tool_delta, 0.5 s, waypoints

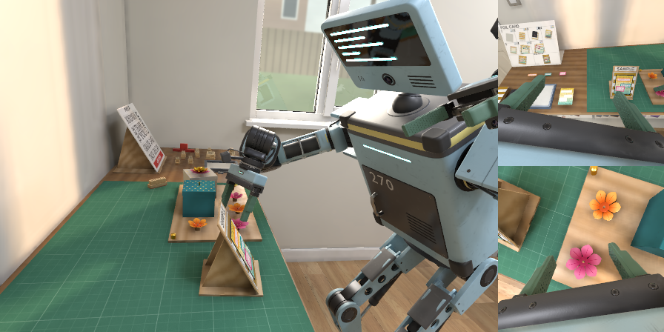R -17 361 758, -29 92 -26, -66 0 76, 85. L 269 44 416, -87 45 -21, -7 30 95, 110. Base. Camera 430, 2 29 96, 100 -7 0

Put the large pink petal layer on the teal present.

R488498510500500500500 L500500500
